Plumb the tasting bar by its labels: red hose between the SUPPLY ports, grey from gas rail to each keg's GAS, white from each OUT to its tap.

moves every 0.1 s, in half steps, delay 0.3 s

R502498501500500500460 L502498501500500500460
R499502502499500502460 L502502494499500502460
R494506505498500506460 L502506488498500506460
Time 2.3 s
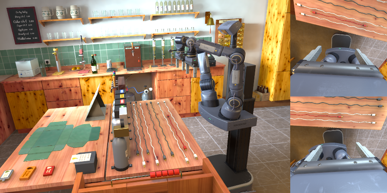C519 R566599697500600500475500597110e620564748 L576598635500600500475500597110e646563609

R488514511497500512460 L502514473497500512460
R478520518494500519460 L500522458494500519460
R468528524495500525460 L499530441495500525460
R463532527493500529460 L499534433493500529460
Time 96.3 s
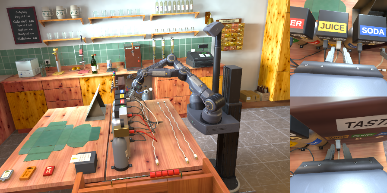C519 R450663733444583493488500599025e555589755 L461647676444583493487499599025e572602673

R545496509499522502500 L579496430498474499500
R545496511499522502500 L567498414498474499500
R545498511500522500500 L562498404500474500500e539490503
R546500514500524500500 L562498397500474500500e533492501
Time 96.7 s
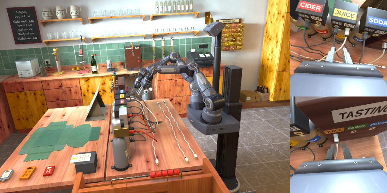C519 R458660734444583499498500600025e562582753 L479643670444582486474499597025e590596679

R540502514502524501500 L560498397498472499500e525492501
R530504517502524501500 L558500396498472499500e519490499
R519508520500522500500 L557502398500474500500e513492498
R513512525500522500500 L558504396500474500500
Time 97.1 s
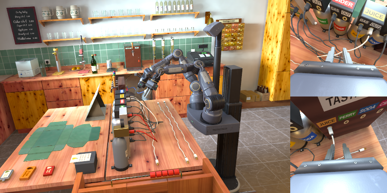C519 R467660737444582508515500599025e568577749 L492642651448582476457499590025e600593680

R508516528500524500500 L555504398501472498500
R504516528500524500500 L554506395501472498500
R502516528500524500500 L554506395498472499500e488496492
R505516526502522501500 L557508394498474499500e483498493
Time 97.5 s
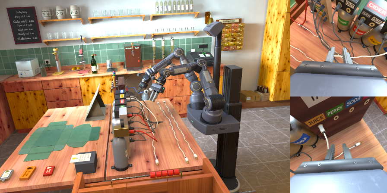C519 R471662742446582518532500595025e570574747 L504643630454582466440499580025e604591679

R507516527502522501500 L555508398500474500500
R507514527500524500500 L554508395500472500500
R505514526500524500500 L554510397498472499500
R505516526500522500500 L551516400498474499500
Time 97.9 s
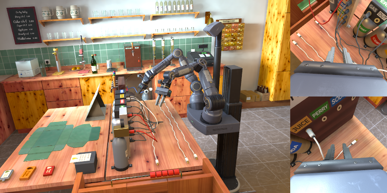C519 R472666748450582527548500588025e567576745 L515645608462582457425500567025e602589677

R504516528500522500500 L549526400500474500500
R505516526500522500500 L542536402500474500500e437496467
R507516527502524501500 L539548405500472500500e426502461
R505516526502524501500 L536558406498472499500e421502451
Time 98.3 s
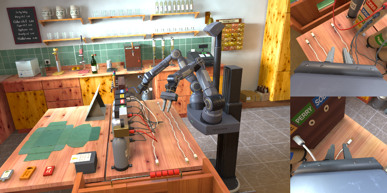C519 R473670754455582535562500579025e563577744 L526647586471582451414500551025e595586672

R506518523500522500500 L533560410499474502500e421500441
R506520523500524500500 L534562408499474502500
R505524518500524500500 L531564411500474500500
R502524513499522502500e473522500 L525570418500474500500
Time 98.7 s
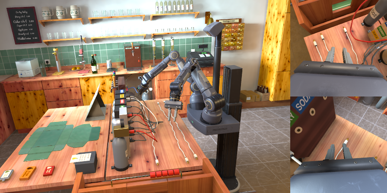C519 R473673760462582543574499567025e559579743 L534657566482582446406500533025e581585663

R504526514500522500500 L518574424500474500500
R504528516500524500500 L510576430500476500500
R502528513502524501500 L495572440500478500500
R505528512502524501500 L472564452500480500500
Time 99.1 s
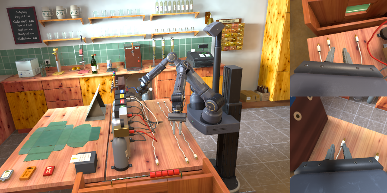C519 R474679764469582548584500553025e554583743 L540671547492582444401500514025e563587647

R505526512500522500500 L444548471500486500500
R504526516500522500500 L421532485499490502500
R504528516500522500500 L404522494499492502500
R503528511500522500500 L400516499500494500500e467582505
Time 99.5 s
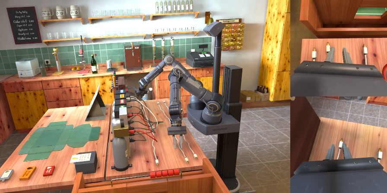C519 R474685767479582554593500538025e548588741 L538687534502582443400501497025e548599635

R503524509499520502500 L408512502500496500500e473572498
R504518507500516500500 L425510501499496502500
R505510506500512500500 L450506500
R503506505 L471504500
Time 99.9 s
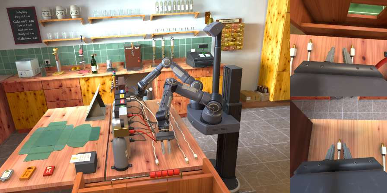C519 R474691770488582556598499522025e543593740 L519693532506582443400501490025e539617635

L490500499500500500500
hold
hold
hold
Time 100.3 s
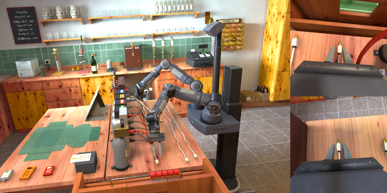C519 R475694772493582557599500513025e540596740 L507694533507582443401500488025e536624634

hold
R501498496
L501498498
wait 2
L502500499
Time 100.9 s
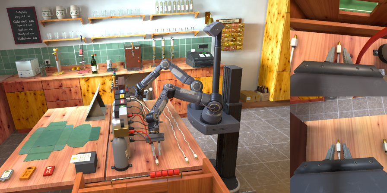C519 R475694772492582557599500513025e540596740 L507694533507582443401500488025e536625634

hold
R502502501 L502502499
R501510502 L502510494
R501518504 L501520490
R500528506 L500528485
R500532506 L502532486
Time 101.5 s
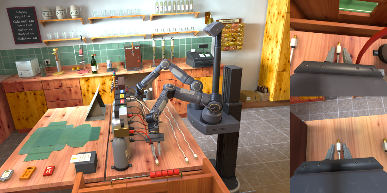C519 R475695772492582557599500513025e540596740 L506695532507582443401500488025e536625633

R501528504 L502530492
R501522502 L503524497
R502516501 L502518499
R502510501 L502514499
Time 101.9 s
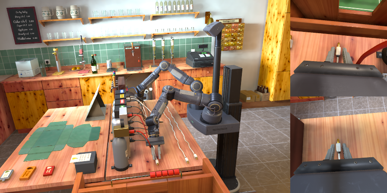C519 R474701773493582557599500513025e537600740 L506700530507582443401501488025e535628630

hold
hold
hold
R503498497500500500475 L504504499500500500475
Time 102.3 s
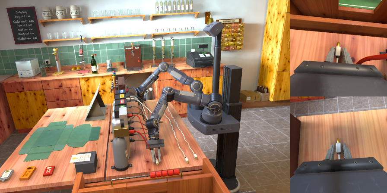C519 R474705773492582557599500513025e536602740 L506704530507582443401500488025e534630630

hold
hold
hold
hold
hold
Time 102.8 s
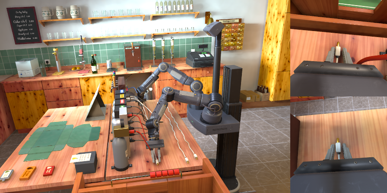C519 R474705773492582557599500513025e536602740 L506704529506582443401500488024e534630630

R501494498 L506500502
R501488496 L505494504
R506480495 L511484505
R516472494 L523472507500502500500
R532464499500496500500 L542464506500504500500e511466518
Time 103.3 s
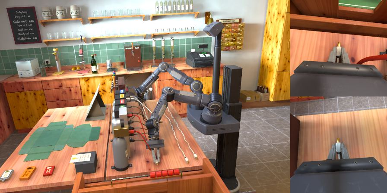C519 R474705773493582557599500513015e536602740 L506704530506582443401500488015e534630630

R553464503500492500500 L565462507500506500500e518450518
R570468510500490500500 L584462504500506500500e523434513
R583472514500490500500e559446520 L599466502502508501500e529420502
R589476518498488499500 L599470502502508499500e534416491
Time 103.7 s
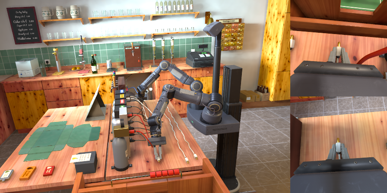C519 R477700773492582557599500515015e539597740 L510699531506582443401500490015e536624632

R590478519498488499500 L594466507501510498500e543410488
R588476520500488500500 L581456516500514500500e554406493
R575474514500486500500 L554444531500520500500e566412509
R557470506500480500500 L528432546498526499500e578418532
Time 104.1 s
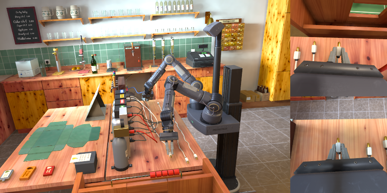C519 R493694775487582556597500523015e552585743 L529692532502582443400500495015e542608633

R528466496500476500500 L508424559498530499500e583434552
R502464486501474498500 L492422569500534500500e587448565
R482460478501470498500 L482424576501534498500e588460568
R470458474500468500500 L479430579500534500500e586472567
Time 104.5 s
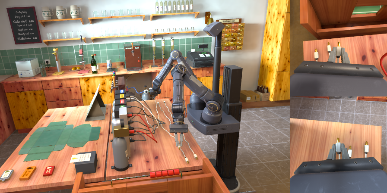C519 R509688778480582553594500534015e566576746 L541680538494582443400500510015e557588635

R465456471499466502500 L472434586500536500500e587480565
R460460472499466502500 L471438590500536500500e587488559
R458466473500466500500 L467440588500534500500e583494550
R454472474500466500500 L464442587500536500500e578496540
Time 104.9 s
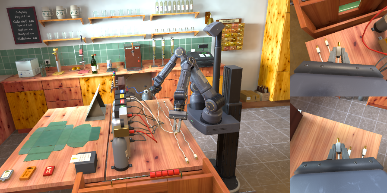C519 R506680774470582548585500553015e574572746 L538665554480582447406500534015e576578648

R451478475500466500500 L457450581500536500500
R449478476500466500500 L446460578502536501500
R447478476500466500500 L430470573502536501500
R447480474500466500500 L417480567500536500500
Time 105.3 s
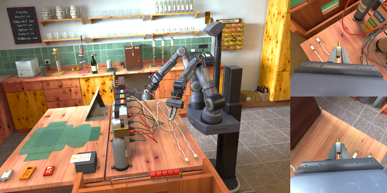C519 R497674769459582539569500572015e578571746 L531652573467582453418500558015e594576660

R449482474500466500500 L412486564500534500500
R449480474499466502500 L408488564502536501500
R449478474499466502500 L408490564501536502500e467492471
R449480474502466501500 L409492561501536502500e460496472
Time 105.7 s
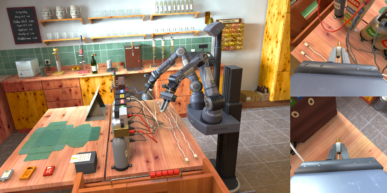C519 R486670764451583528549500587015e576572748 L517645589457582463436501577015e600575659

R447484476502466501500 L410496557502536501500e453500469
R445492475500466500500 L414504545502532501500
R439498474500466500500 L415516533501530502500
R437504475500466500500 L421526520499526502500
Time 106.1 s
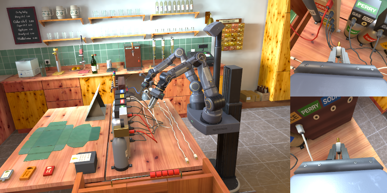C519 R474666759445582515526500596015e573575752 L497643603448582476458500591015e593573654

R442508477500470500500 L433532509500522500500
R453510482500476500500 L447530503502518501500
R469506486501484502500 L467520499501512502500
R484502491501490502500 L482510497
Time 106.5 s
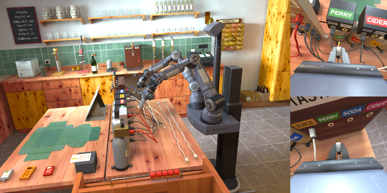C519 R461666754444583501502500600015e565583758 L479646611444582488479500598015e581575647

R495498496 L494504498500502500500
hold
hold
hold
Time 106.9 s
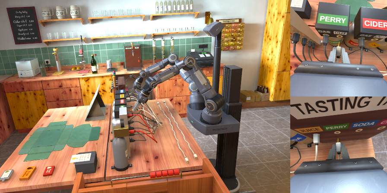C519 R453667751443582494489500599015e560590761 L470651612443582493488500599015e573577642

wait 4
R495498496 L495500496
R487498496500498500500 L487500494
R480498496 L481500494
R478498496 L478498496
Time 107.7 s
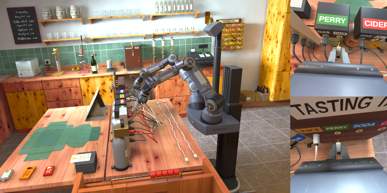C519 R453668751444582494489500599015e559590761 L470651612444582493488500599015e573577642

R477496493499500502500 L476498497
R473498494 L474500496499500502500
R467498492501500504500 L469500493501500504500
R460500488500500506500 L461500491500500506500e472522496
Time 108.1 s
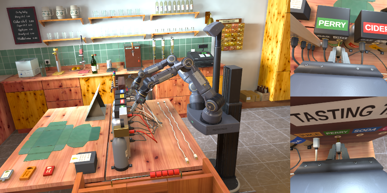C519 R449668751444582493488500599015e556593761 L466652611444582493488500599015e569579641

R458500486500500508500 L461500491500500508500e475520499
R456500487 L461500491
R460500486
R460500486 L464500494
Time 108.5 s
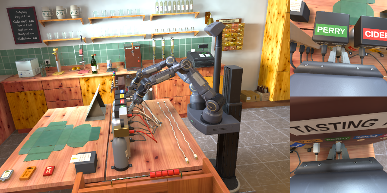C519 R445668750443582493488500599015e552596760 L461652611443582494489499599015e564583640

hold
R464500487 L467500492
R478498491498500506500 L481498494499500504500
R495498496499500502500 L497498497500500500500
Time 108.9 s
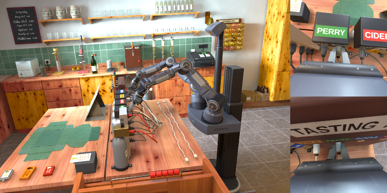C519 R445668750443582493488500599015e550598759 L461652611443582494489499599015e563584640

R502498499500500500500 L505498497500500500500
R504496499501500498500 L509498497499500498500
hold
R503498497 L507498496
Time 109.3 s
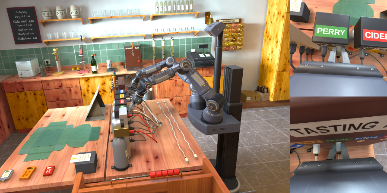C519 R445668750444582493488500599015e551596759 L461652611444582494489499599015e564583640

hold
hold
hold
L504498499500500500500 B500500500
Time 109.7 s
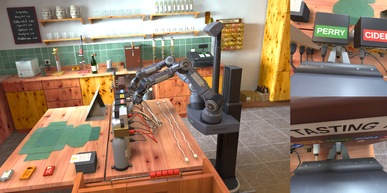C519 R445668750444583494488500599015e552595759 L461652611444583494489500599015e565582641

hold
hold
hold
L502498499
